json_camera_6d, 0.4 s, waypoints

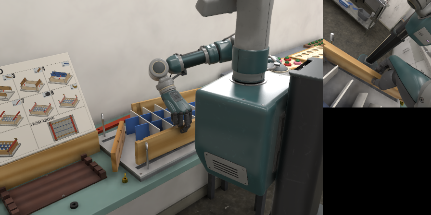R 72 72 1177, 3 90 43, 63 31 -71, 11, tips 15 33 125, 22 58 126, 4 59 125, -10 40 66, -22 39 60. Base. Camera 660, -3 -90 -43
{"arm": {"position": [0.072, 0.072, 1.177], "rotation": [0.773, -0.293, 0.562, 0.633, 0.314, -0.707], "gripper": 0.011, "thumb": [0.015, 0.033, 0.125], "index": [0.022, 0.058, 0.126], "middle": [0.004, 0.059, 0.125], "ring": [-0.010, 0.040, 0.066], "little": [-0.022, 0.039, 0.060]}, "base": [0.000, 0.000, 0.000]}

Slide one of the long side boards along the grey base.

{"arm": {"position": [0.071, 0.074, 1.179], "rotation": [0.782, -0.288, 0.552, 0.622, 0.316, -0.716], "gripper": 0.000, "thumb": [0.016, 0.054, 0.117], "index": [0.021, 0.048, 0.123], "middle": [0.004, 0.049, 0.120], "ring": [-0.010, 0.040, 0.066], "little": [-0.021, 0.040, 0.059]}, "base": [0.000, 0.000, 0.000]}
